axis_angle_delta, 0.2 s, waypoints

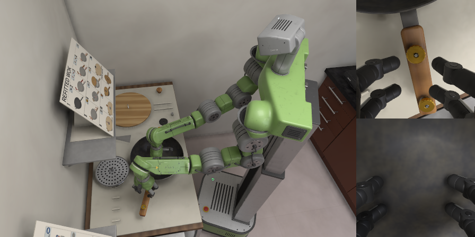R 500 152 31, 1 0 -100, -25 97 0, 70, tips 19 -43 146, 18 43 146, -18 43 146, -18 -43 147. L 471 382 131, -1 0 -100, -99 10 1, 34, tips 19 25 146, 18 -25 147, -18 -25 147, -18 25 146. Base. Camera 200 825 1327, 16 -61 -78, -96 -29 2

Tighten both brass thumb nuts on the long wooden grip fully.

right position: -0.5 -0.3 -1.4; rotation: -0.16 0.99 -0.01 0.9; gripper: 7.6; thumb: -0.1 0.1 0.0; index: 0.0 0.6 0.2; middle: 0.0 0.1 0.1; ring: 0.0 -0.1 0.1
left position: -0.6 1.9 0.0; rotation: -0.01 0.00 1.00 11.0; thumb: 0.0 0.0 0.0; index: 0.0 0.0 0.0; middle: 0.0 0.1 0.0; ring: 0.0 0.0 0.0
base: 0.0 0.0 -0.1
